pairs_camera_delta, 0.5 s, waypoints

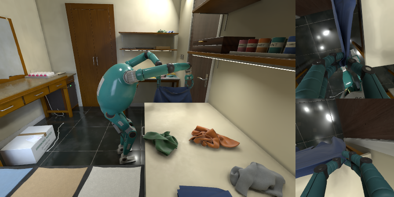R 464 -125 1470, 22 89 39, 97 -15 -21, 0, tips 0 -7 147, 12 1 146, -12 4 146. L 116 -131 1465, 1 93 37, -21 36 -91, 0, tips 0 5 146, 12 -9 146, -12 -7 148. Base. Camera 1347, 1 -93 -36

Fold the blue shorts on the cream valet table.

R: position x=+0 y=+0 z=+0 grip=+1 thumb thumb_x=+0 thumb_y=+31 thumb_z=-20 index index_x=+0 index_y=-21 index_z=-13 middle middle_x=+0 middle_y=-21 middle_z=-13 | L: position x=+0 y=+0 z=+0 rotation rx=-0.1 ry=+0.2 rz=-0.5 thumb thumb_x=+0 thumb_y=-29 thumb_z=-20 index index_x=+0 index_y=+22 index_z=-11 middle middle_x=+0 middle_y=+26 middle_z=-14 | base forward=+0 left=+0 turn_left=+0.0
